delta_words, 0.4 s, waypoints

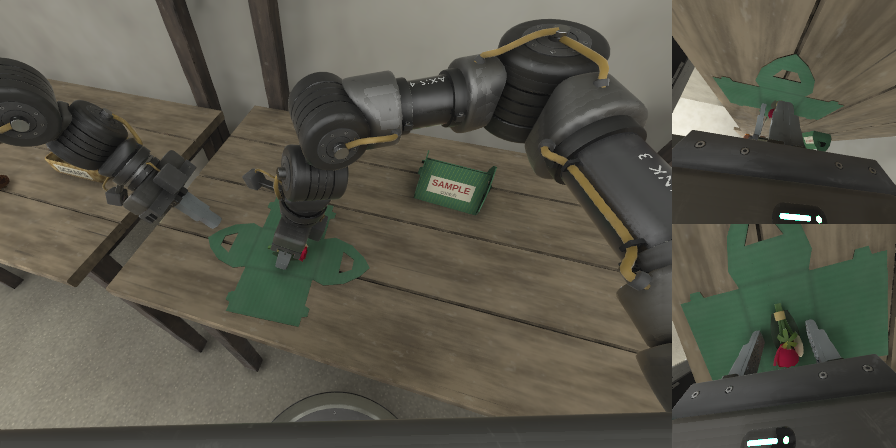R -89 475 303, -29 96 6, 21 0 98, 58. L -221 429 332, 63 76 -14, 22 0 98, 0. Base. Head -1 53. Camera 494, 0 80 60, 100 0 0

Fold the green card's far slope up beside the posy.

R left 1 up 21 away 4 tipleft 1 open 28 L right 2 open 1 B500500500
